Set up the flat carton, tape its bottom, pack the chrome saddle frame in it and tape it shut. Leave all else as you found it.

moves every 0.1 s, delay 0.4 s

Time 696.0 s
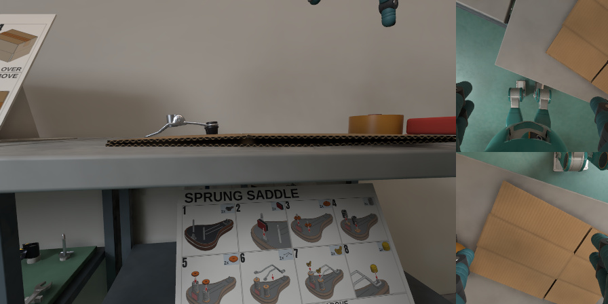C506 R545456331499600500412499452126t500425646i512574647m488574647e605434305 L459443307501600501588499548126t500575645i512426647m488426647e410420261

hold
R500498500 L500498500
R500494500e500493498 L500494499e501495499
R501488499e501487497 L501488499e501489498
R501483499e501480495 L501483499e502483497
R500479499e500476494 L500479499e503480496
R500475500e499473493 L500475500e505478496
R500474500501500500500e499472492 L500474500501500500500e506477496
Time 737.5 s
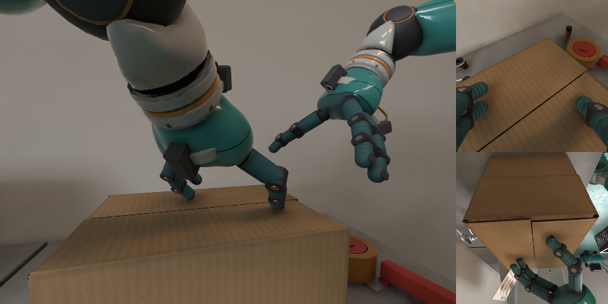C506 R525509327438576484525500403126t500398625i512601630m488602629e622465293 L501519321524566572593507463099t500558645i512443647m488442646e417469256

R522503510506493498500t500511508i500488508m500486509 Lm500509502
R519506510510489497500t500512508i500488507m500487508
R516508510512487496500t500512505i500488504m500489506
R514509510512488496500t500511503i500488502m500487503 Lt500500501
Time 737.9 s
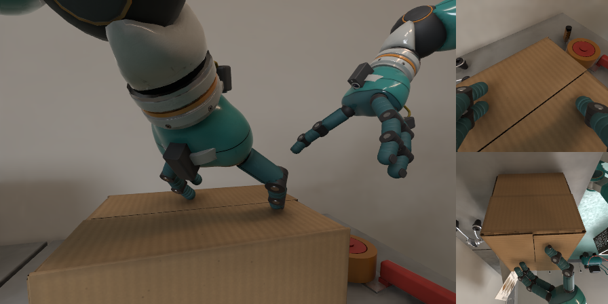C506 R537508331438577485526502404126t500411637i512586639m488588638e624457287 L501519321524566572593507463098t500558645i512443647m488443646e417469256

R511510510512488497500t500508501i500488501m500488501 Lm500508501
R510510510512488497500i500489500m500488500
R509510509512487496500t500503499i500489499m500490499
R509510509511487495500t500509499i500489499m500489499
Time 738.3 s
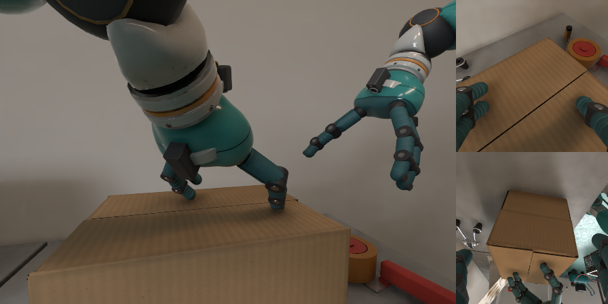C506 R545510335444582488542515410126t500426645i512571647m488574646e625454285 L501519321524566572593507463098t500559645i512443647m488443647e417469256

R509510509510486495500t500510500i500489500m500489500
R510509510510486495500t500510500i500487500m500488500
R510509509510487495500t500509500i500488500m500487500
R509510509511487495500t500509500i500495500m500495500 Lm500507501
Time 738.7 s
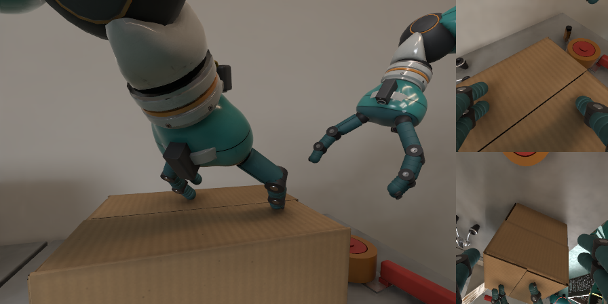C506 R549515339451587493559527424108t500433646i512557647m488558647e625454285 L501519320524566572593507463098t500558646i512443647m488443647e417469256

R509510508510486495500t500509500i500496500m500495500
R509509509509486495500t500509500m500497500
R510510509509486495500t500509500i500498500 Lt500500499
R510510509509485494500t500505500i500493500m500493500
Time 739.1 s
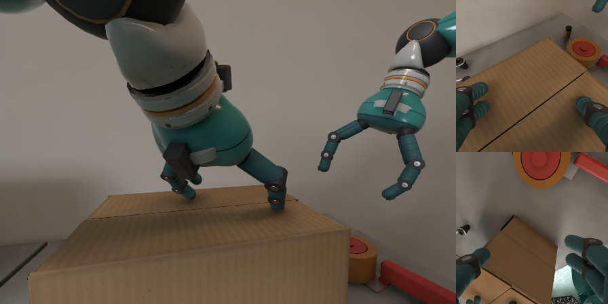C506 R554519343458591498575533442081t500445646i512543646m488544646e625457287 L501519320524566572593507463098t500558646i512443647m488443647e417469255

R510510509508485493500t500499500i500499500m500499500
R509509509507486494500t500504500i500497500m500497500
R508509509508486494500t500502500i500503500m500502500 Lt500500501
R509510509508486493500 Lm500507500
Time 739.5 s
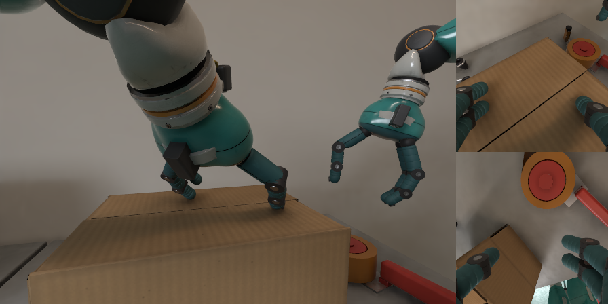C506 R558523346465594503587533465068t500456646i512541646m488541646e625458287 L501519320524566572593507463098t500558645i512443647m488443647e417469255

R509510508507485493500
R509510508506485493500
R509510509506486493500 Lt500499501
R510510509506485493500
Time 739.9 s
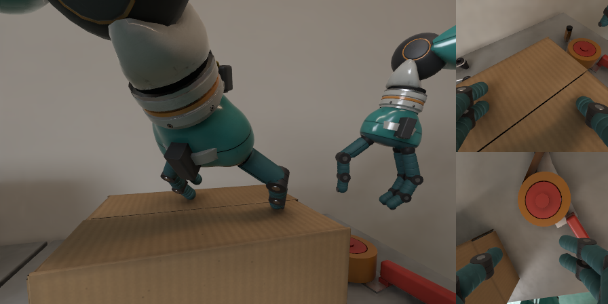C506 R562527350474596508596527489063t500458646i512539647m488539647e625460288 L501519320523566572593507463098t500558645i512443647m488443647e417469256

R510510509505485492500
R509510509505485492500 Lm500506502
R508510509506485493500
R509509508505486493500
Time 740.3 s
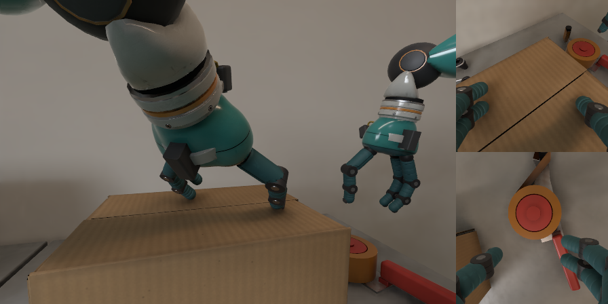C506 R566531353482597513598517512065t500458646i512540646m488540646e625463290 L501519321524566572593507463098t500558645i512443647m488443646e417469255

R506506505503491495500
R502503503
Lt500501500
R500501501500500500500 Lm500506501
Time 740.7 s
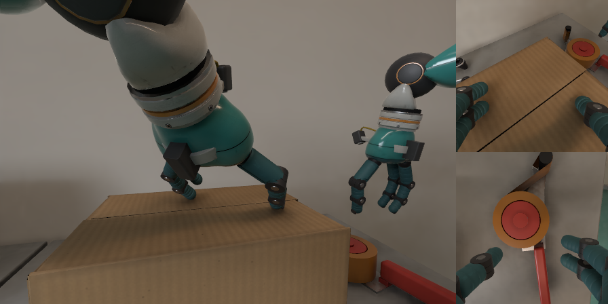C506 R569534356489598517594505533065t500458646i512540646m488540646e624465291 L502519320524566572593507463097t500558646i512443647m488443647e417469255

R501502500t500503500i500497500m500497500
R505516490t500505500i500495500m500495500
R509532479
R511538473t500505500i500495500m500495500
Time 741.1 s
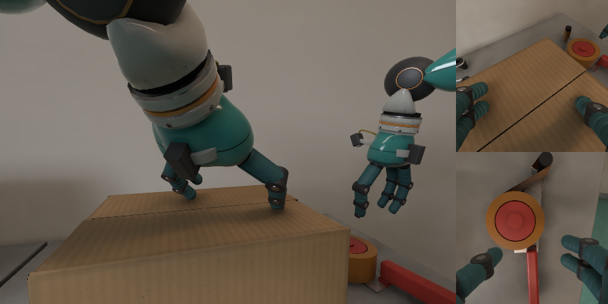C506 R571536358492598519592500540065t500458646i512540646m488540646e624466291 L502519320524566572593507463097t500558646i512443647m488443647e417469256

R511538474t500503500i500498500m500498500
R508534481t500506499i500495500m500495500
R505530489t500502500i500499500m500499500 Lm500505500
R502526496i500499500m500499500
